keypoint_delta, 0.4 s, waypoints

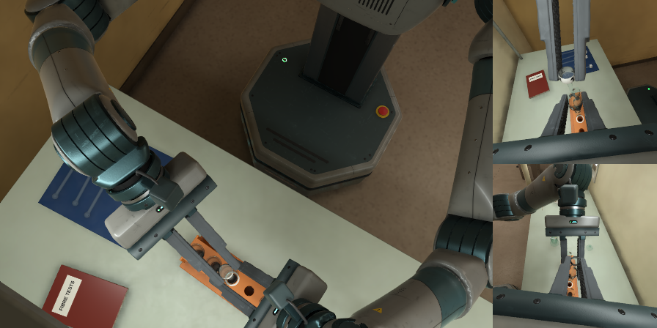R -32 653 37, 50 71 -50, -72 2 -70, 19. L -30 748 34, -57 72 40, 57 0 82, 29. Camera 983, 0 96 27, 100 0 0

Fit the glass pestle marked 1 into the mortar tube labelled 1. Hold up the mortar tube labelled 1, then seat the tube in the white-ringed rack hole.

R501532500486501487513501513 L500500500494500492506500509
